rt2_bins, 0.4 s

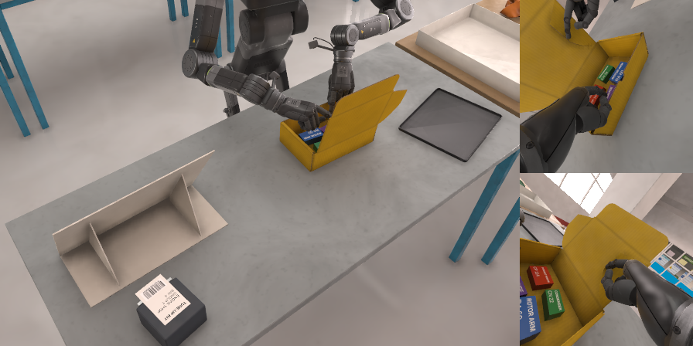R 539 -132 138, 34 36 -87, 59 63 50, 0, tips 33 78 94, 30 112 121, 5 40 64, -10 38 59, -22 38 54. L 366 42 66, -5 1 -100, -89 44 5, 0, tips 33 -78 95, 29 -109 121, 5 -40 64, -10 -37 59, -22 -38 55. Base. Camera 1461 -743 1117, -62 29 -73, 41 91 1

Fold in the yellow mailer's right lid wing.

0 99 97 133 115 138 150 255 128 128 128 127 126 129 128 128 128 128 128 128 128 128 128 128 128 128 128 128 128 255 128 129 127 128 128 128 128 128 128 128 128 128 128 128 128 128 128 128
